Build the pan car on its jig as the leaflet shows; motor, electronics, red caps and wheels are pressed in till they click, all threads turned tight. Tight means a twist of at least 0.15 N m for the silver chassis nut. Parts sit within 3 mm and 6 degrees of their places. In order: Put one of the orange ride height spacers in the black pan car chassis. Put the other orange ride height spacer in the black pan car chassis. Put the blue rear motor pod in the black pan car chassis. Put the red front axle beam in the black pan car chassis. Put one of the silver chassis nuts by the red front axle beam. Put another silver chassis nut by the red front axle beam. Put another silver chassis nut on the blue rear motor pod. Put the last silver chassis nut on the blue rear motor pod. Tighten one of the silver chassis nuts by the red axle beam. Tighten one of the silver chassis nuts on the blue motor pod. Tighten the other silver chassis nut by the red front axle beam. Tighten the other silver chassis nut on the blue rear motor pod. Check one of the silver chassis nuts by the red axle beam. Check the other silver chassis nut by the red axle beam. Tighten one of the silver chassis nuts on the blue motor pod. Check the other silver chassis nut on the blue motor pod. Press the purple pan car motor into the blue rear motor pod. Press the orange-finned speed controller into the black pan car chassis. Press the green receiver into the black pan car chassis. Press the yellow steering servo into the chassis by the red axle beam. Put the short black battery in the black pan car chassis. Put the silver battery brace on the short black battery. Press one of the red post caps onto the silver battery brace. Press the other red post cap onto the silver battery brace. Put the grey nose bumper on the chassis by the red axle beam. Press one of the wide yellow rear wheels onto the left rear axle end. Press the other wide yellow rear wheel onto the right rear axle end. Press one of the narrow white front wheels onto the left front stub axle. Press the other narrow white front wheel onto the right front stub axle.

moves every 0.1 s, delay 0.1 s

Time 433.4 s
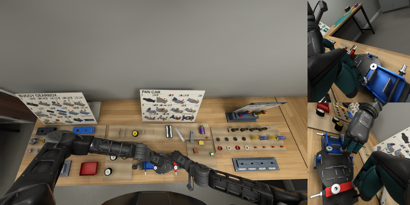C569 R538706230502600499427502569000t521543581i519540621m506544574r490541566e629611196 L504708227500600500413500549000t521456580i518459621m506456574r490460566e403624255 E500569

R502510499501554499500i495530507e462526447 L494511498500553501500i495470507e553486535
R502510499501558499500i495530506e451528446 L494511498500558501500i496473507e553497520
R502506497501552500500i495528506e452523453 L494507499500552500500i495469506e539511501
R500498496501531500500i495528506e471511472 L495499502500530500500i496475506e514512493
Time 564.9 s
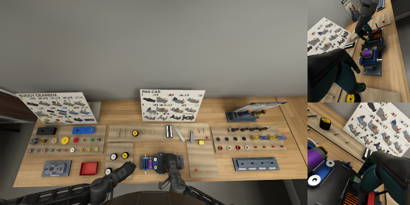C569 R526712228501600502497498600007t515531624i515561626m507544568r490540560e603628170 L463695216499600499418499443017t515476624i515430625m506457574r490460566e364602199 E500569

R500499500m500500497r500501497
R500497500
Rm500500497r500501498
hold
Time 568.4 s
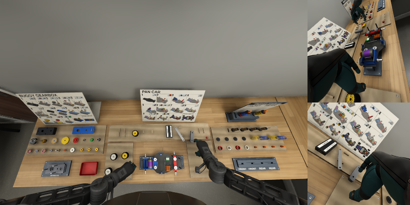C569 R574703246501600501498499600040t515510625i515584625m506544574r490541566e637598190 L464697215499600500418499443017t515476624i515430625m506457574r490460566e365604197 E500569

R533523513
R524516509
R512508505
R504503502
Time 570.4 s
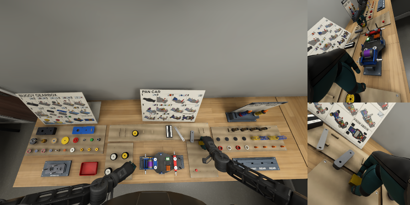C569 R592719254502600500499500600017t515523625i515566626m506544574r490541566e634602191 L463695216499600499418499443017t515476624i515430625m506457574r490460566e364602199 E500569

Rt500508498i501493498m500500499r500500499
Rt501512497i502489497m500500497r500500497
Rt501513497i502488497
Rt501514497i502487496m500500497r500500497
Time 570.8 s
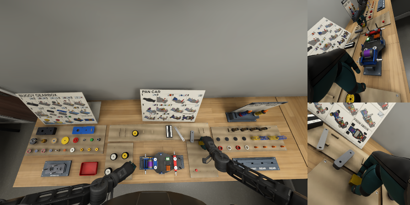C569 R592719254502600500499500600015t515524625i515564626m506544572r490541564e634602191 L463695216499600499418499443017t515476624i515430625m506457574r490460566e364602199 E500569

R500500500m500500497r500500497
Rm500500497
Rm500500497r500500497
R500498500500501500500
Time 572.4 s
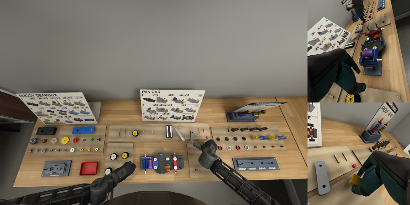C569 R592711250501600499587499549015t515525625i515564626m507544563r490542556e621615178 L463695216499600499418499443017t515476624i515430625m506457574r490460566e364602199 E500569

R501510496500532500500
R501513496500529500500
R500517497500520500500
R500518499500511500500
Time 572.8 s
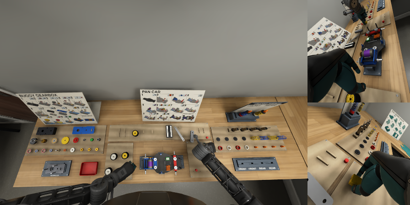C569 R593717248501600499600499507015t515525625i515564626m507544563r490542556e609629175 L464697215499600499418499443017t515476624i515430625m506457574r490460566e365604197 E500569

R501512499
R501505500500501499500
hold
hold
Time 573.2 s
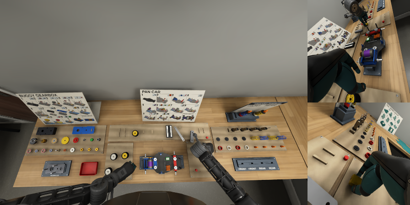C569 R593721247502600499600498500015t515524625i515564626m507544563r490542556e604633175 L464697215499600499418499443017t515476624i515430625m506457574r490460566e365604197 E500569

Rt501510498i502491498m500501500
Rt500503499i500497499m500501500
Rt500499500i500501500m500499500
Rt500497500i500503500m500499500
Rt500496500i500506500
Rt500484500i500520500m500500504r500499504
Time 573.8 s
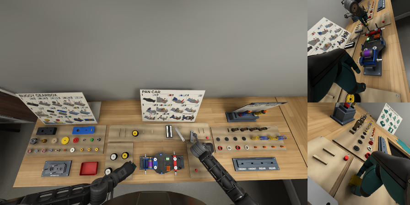C569 R593721247502600500600498500017t515522625i515565625m507544563r490542556e604633176 L464697215499600499418499443017t515476624i515430625m506457574r490460566e365604197 E500569

Rt501476499i501529499m500499508r500498506
R499501499t501477498i501528498m500500509r500498506
Rt501491499i501519497r500499505
Rt500504500i500501499m499500504r500500504
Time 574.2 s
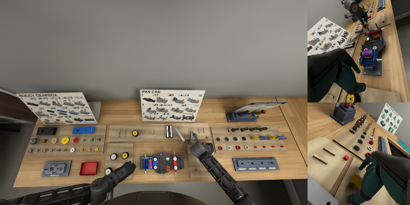C569 R593721247502600500600498500056t516499623i516595624m507543571r490540563e604633176 L464697215499600499418499443017t515476624i515430625m506457574r490460566e365604197 E500569

Rt499508501i499492502
Ri499490502
R500499500
R499495500t500502500e504498501
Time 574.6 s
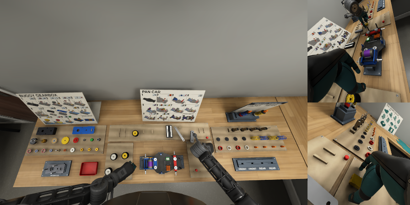C569 R593721247502600500600498501046t515505624i515589625m506543574r490540566e604633176 L464697215499600499418499443017t515476624i515430625m506457574r490460566e365604197 E500569

R497489500e506497500
R498483501
R499481500500499500500
R500487500501493501500
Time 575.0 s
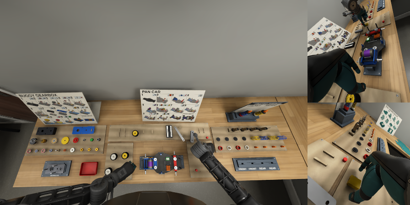C569 R591714248502600500600498501044t515507624i515588625m506543574r490540566e604629176 L463695216499600499418499443017t515476624i515430625m506457574r490460566e364602199 E500569

R501496500501486502500
R503500500502478503500
R503501500504473504500e533470501
R503501500504469504500
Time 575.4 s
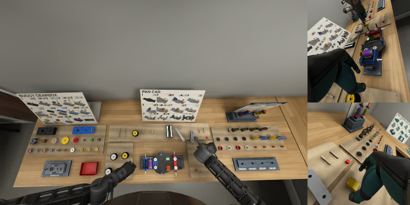C569 R591712249498600502597501524044t515507624i515588625m506543574r490540566e611624175 L463695216499600499418499443017t515476624i515430625m506457574r490460566e364602199 E500569

R502501500504468504500
R502500500504468505500
R502500500504469505500e530464516
R503500501504469505500
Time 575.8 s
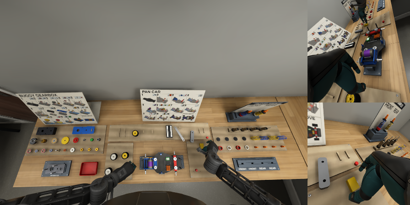C569 R592712248490599504575505566044t515507624i515588625m506543574r490540566e625609177 L463695216499600499418499443017t515476624i515430625m506457574r490460566e364602199 E500569

R503501501504469505500
R503501500504468504500
R502501501505469504500
R502501501504471505500
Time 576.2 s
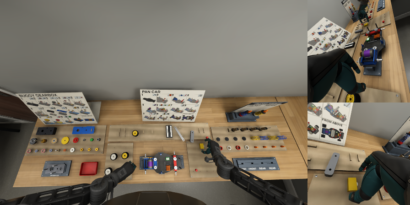C569 R593713249483599503538504593044t515507624i515588625m506543574r490540566e635596185 L463695216499600499418499443017t515476624i515430625m506457574r490460566e364602199 E500569

R502501500503473504500e506488508
R501500500502478503500
R501500501502485502500
R501500500501492501500
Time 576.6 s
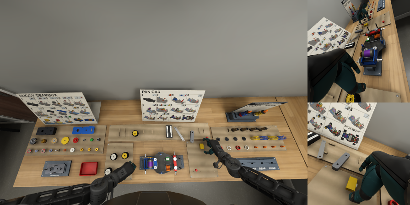C569 R594715248478597499505502600044t515507624i515588625m506543574r490540566e638593187 L464697215499600499418499443017t515476624i515430625m506457574r490460566e365604197 E500569

R500500500
hold
hold
R499507498t500505500i500494500
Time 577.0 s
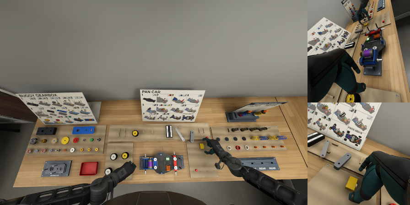C569 R594713249477597498498502600044t515507624i515588625m506543574r490540566e637591187 L463695216499600499418499443017t515476624i515430625m506457574r490460566e364602199 E500569

R498514498501500499500
R497516498t500505500i500494500
R497513500t500504500i500495500
R499507500i500495500
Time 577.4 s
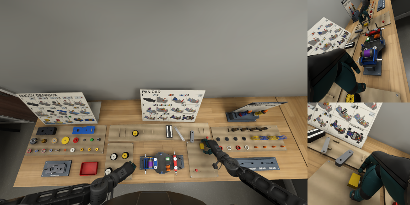C569 R593718248478597499498501600036t515512624i515581625m506543574r490540566e634596184 L463695216499600499418499443017t515476624i515430625m506457574r490460566e364602199 E500569

Rt500503500i500495500
R500500500t500504500i500495500
Rt500504500i500495500
Rt501504500i500496500
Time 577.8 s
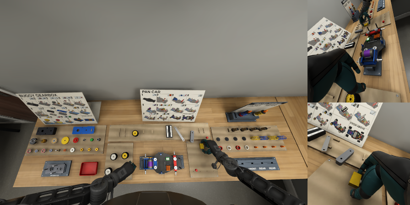C569 R593719248478598499498501600029t515515624i515575625m506543574r490540566e633598183 L463695216499600499418499443017t515476624i515430625m506457574r490460566e364602199 E500569

Rt501504500i500496500
Rt500504500i500496500
Rt500504500i500496500
Rt500504500i500495500
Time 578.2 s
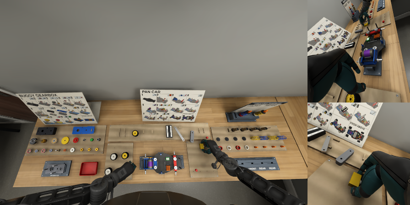C569 R593719248478598499498501600022t515520624i515570625m506543574r490540566e633598183 L463695216499600499418499443017t515476624i515430625m506457574r490460566e364602199 E500569

Rt500504500i500498500
Ri500497499
Rt500507499i500492498m500501498r500500498
Rt500511498i501488497m501500497r500500497
Rm501500497
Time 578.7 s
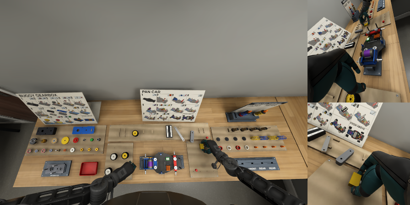C569 R593719248478598499498501600020t515521625i515569625m506544573r490540565e633598183 L463695216499600499418499443017t515476624i515430625m506457574r490460566e364602199 E500569

Rt501513497i502489497m500500497r500500497
Rm500500497r500500497
Rm500500497
R500498500t500511498i501488498m500500497r500500497
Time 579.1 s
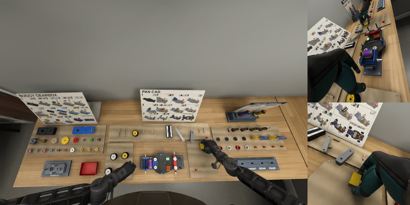C569 R593719248478598499498501600019t515522624i516568625m506543569r490541561e633598183 L463695216499600499418499443017t515476624i515430625m506457574r490460566e364602199 E500569

R499489499500500497500
R499481498500500492500m500500497r500501497
R499480495501500482500
R498485490501501473500
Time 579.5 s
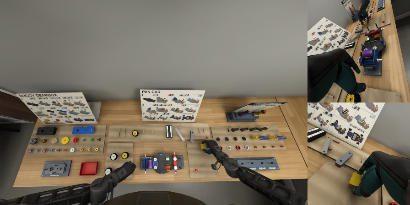C569 R593714248486599499498500600019t515522624i515568626m507543565r490541558e636593187 L463695216499600500418499443017t515476624i515430625m506457574r490460566e364602199 E500569

R496491486500501468500t501512498m500501498r500501499
R496496486499500466500
R497500487499500465500
R498502488500500465500
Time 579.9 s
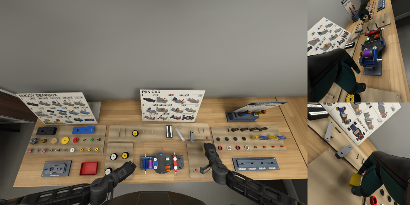C569 R593711243526597500499500600019t515522624i515568626m507544563r490542556e635597187 L463695216499600499418499443017t515476624i515430625m506457574r490460566e364602199 E500569

R498503488500500466500
R498504488500501466500e461544484
R498508489500501467500
R498512490500500471500
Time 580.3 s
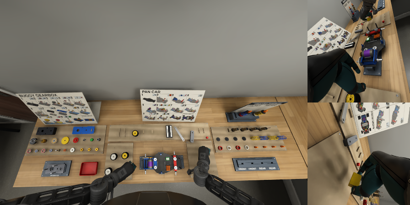C569 R594711238569573500499501600019t515522624i515568626m507544563r490542556e620616177 L463695216499600499418499443017t515476624i515430625m506457574r490460566e364602199 E500569

R499517492500500480500
R500519496500500489500
R500513499500500495500
hold
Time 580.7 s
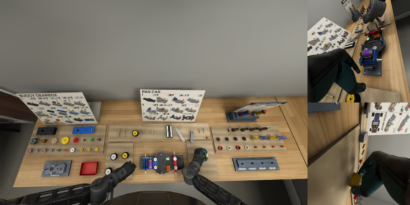C569 R594717235588547500499501600019t515522624i515568626m507544563r490542556e607628176 L463695216499600499418499443017t515476624i515430625m506457574r490460566e364602199 E500569

hold
hold
Rt501506499i501494499
Rt501500500i500499500
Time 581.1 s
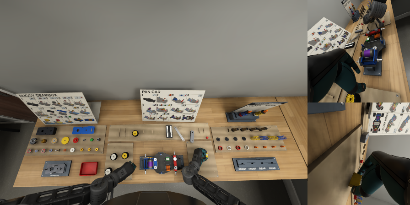C569 R594717235588547500499501600019t514522624i515568626m507544563r490542556e605629177 L463695216499600499418499443017t515476624i515430625m506457574r490460566e364602199 E500569

Rt500498500i500502500
Rt500496500i500504500
Rt500491500i500510500m500499503r500499502
Rt500494500m500499506r500499505
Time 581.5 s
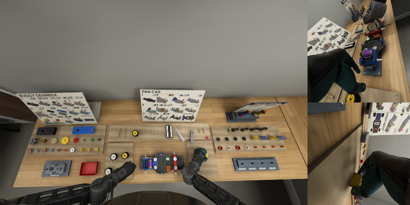C569 R594717235588547500499501600025t514519625i515572626m507544563r490542556e605629177 L463695216499600499418499443017t515476624i515430625m506457574r490460566e364602199 E500569

Rt500498500i500505500m500499507r500498506
Rt501501500m500500506r500499506
Rm500500505r500499505
hold
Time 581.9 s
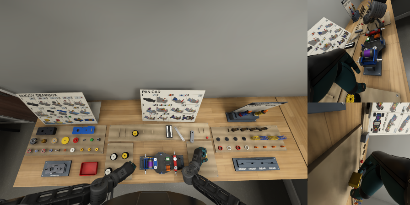C569 R594717235588547500499501600031t514515625i515579626m507543570r490540563e605629177 L463695216499600499418499443017t515476624i515430625m506457574r490460566e364602199 E500569

Rm500500502
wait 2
R502499500500500507500
R502498500500500515500
R504497500501501521500
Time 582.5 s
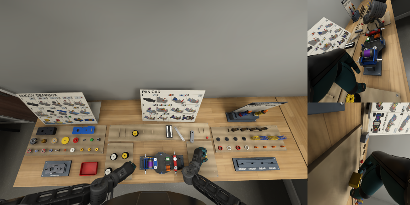C569 R594717235588548500499501600031t515515625i515579626m507543574r490540566e607628176 L463695216499600499418499443017t515476624i515430625m506457574r490460566e364602199 E500569

R504497501501501526500
R504496500501501529500
R504496500500501531500
R504497500500501531500e537458518
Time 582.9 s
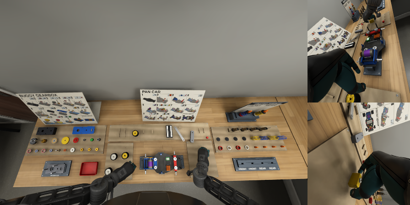C569 R595717235563577500501500600031t515515625i515579626m507543574r490540566e620616177 L463695216499600499418499443017t515476624i515430625m506457574r490460566e364602199 E500569

R505497501501501531500e533459522
R505498500501501529500e526463521
R504499499500501526500
R503500500500501520500
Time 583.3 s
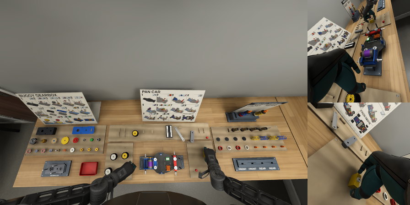C569 R595717235524597499502500600031t515515625i515579626m507543574r490540566e633599184 L463695216499600499418499443017t515476624i515430625m506457574r490460566e364602199 E500569

R503500500500501515500
hold
R500500500500500503500
hold
